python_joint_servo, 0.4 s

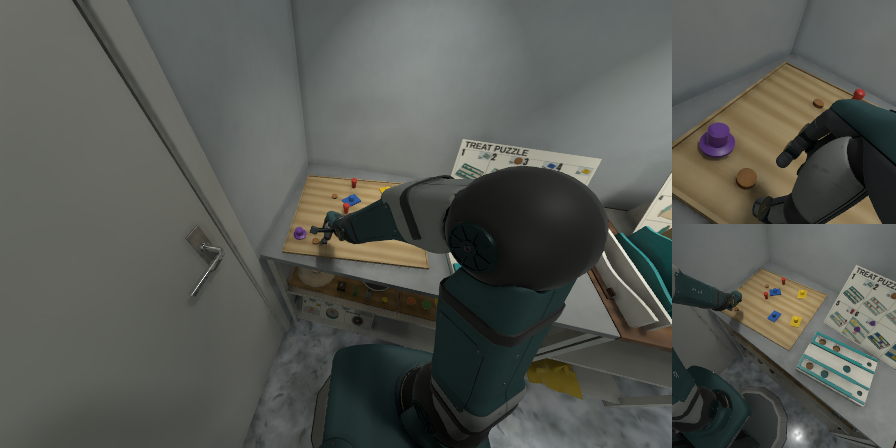R joints -32 12 132 -7 35, 459 285 88, -3 39 -92, 100 8 0, 21, tips 15 22 124, 16 72 125, 6 44 74. Torso joints 530. Base. Camera 17 184 678, 64 9 -76, 14 -99 0
arm.servo_j([-0.556, 0.207, 2.307, -0.120, 0.609])
arm.gripper.move(0.021)
arm.move_thumb(0.015, 0.022, 0.124)
arm.move_index(0.016, 0.072, 0.125)
arm.move_middle(0.006, 0.044, 0.074)
torso.move(0.530)
base.move(0.000, 0.000, 0.000)

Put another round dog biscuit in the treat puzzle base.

arm.servo_j([-0.570, 0.350, 2.234, -0.191, 0.610])
arm.gripper.move(0.025)
arm.move_thumb(0.015, 0.019, 0.124)
arm.move_index(0.016, 0.074, 0.125)
